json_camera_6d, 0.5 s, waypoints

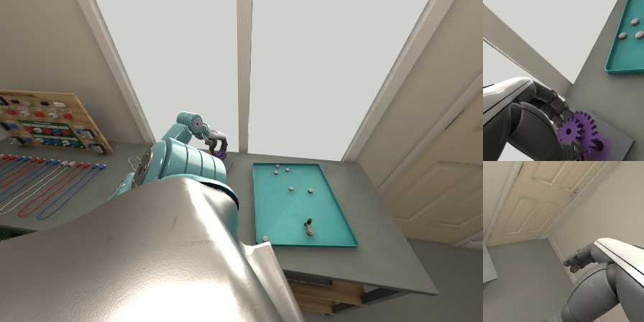R 408 95 1, 0 75 66, 95 -21 24, 96, tips 15 -12 123, 21 106 124, 4 106 125. L -105 -38 747, -1 75 66, -60 53 -60, 30, tips 15 -24 124, 25 -68 125, 6 -69 125. Base. Head 71 42. Camera 577, 0 -75 -66
{"right": {"position": [0.408, 0.095, 0.001], "rotation": [-0.322, -0.629, 0.708, 0.947, -0.213, 0.241], "gripper": 0.096, "thumb": [0.015, -0.012, 0.123], "index": [0.021, 0.106, 0.124], "middle": [0.004, 0.106, 0.125]}, "left": {"position": [-0.105, -0.038, 0.747], "rotation": [0.799, 0.403, -0.446, -0.601, 0.528, -0.599], "gripper": 0.030, "thumb": [0.015, -0.024, 0.124], "index": [0.025, -0.068, 0.125], "middle": [0.006, -0.069, 0.125]}, "base": [0.000, 0.000, 0.000], "head": [1.243, 0.727]}

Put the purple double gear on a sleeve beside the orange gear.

{"right": {"position": [0.408, 0.095, 0.001], "rotation": [-0.322, -0.629, 0.708, 0.947, -0.214, 0.241], "gripper": 0.096, "thumb": [0.015, -0.012, 0.123], "index": [0.021, 0.106, 0.124], "middle": [0.004, 0.106, 0.125]}, "left": {"position": [-0.105, -0.028, 0.755], "rotation": [0.791, 0.406, -0.458, -0.611, 0.522, -0.594], "gripper": 0.016, "thumb": [0.015, -0.038, 0.121], "index": [0.023, -0.061, 0.123], "middle": [0.006, -0.063, 0.123]}, "base": [0.000, 0.000, 0.000], "head": [1.242, 0.727]}
